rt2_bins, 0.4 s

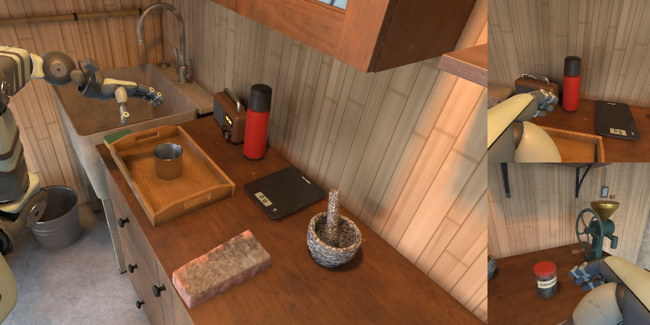R 492 -82 263, 14 75 -65, 99 -10 9, 81, tips 13 -10 103, 18 89 104, 3 90 105, -11 90 102. L 260 464 298, 73 -20 -65, -24 -97 4, 81, tips 12 30 90, 18 -109 91, 3 -108 92, -11 -109 89. Camera 587 -186 705, -10 79 -61, 98 19 8

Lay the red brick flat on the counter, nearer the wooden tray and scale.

0 128 128 128 128 128 128 0 128 128 128 128 128 128 128 128 128 128 128 128 135 122 121 138 131 112 0 128 129 127 128 128 128 128 128 128 128 127 127
